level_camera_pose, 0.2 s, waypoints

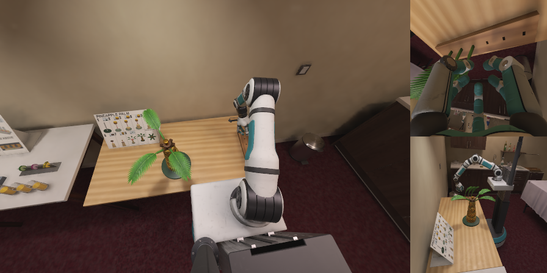R 309 839 598, 33 90 -28, 90 -21 38, 39, tips 0 -28 147, 26 -8 146, 16 22 147, -16 22 147, -25 -8 147. Base. Camera 1788, 0 83 55, 100 0 0
R577710400533590472590479538039t500500500i500500500m500500500r500500500l500500500 B500500500

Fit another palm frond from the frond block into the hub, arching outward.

R579724396542584465589471536040m500499500r500500499
